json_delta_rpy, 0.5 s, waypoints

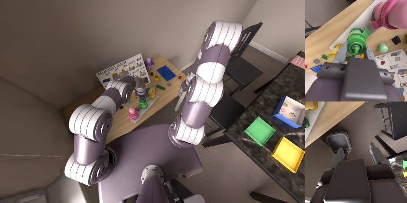R 333 -388 248, 0 0 -100, 0 -100 0, 80. L 443 -87 138, 0 0 -100, 32 95 0, 52. Base. Camera 2 -23 935, 44 -15 -89, -32 -95 0

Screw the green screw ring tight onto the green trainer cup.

{"right": {"position": {"x": 0.2, "y": 0.1, "z": -0.1}}, "left": {"position": {"x": -0.2, "y": 0.3, "z": 3.3}, "rotation": {"roll": -0.3, "pitch": -0.1, "yaw": 13.8}}, "base": {"forward": -0.1, "left": -0.1, "turn_left": 0.0}}
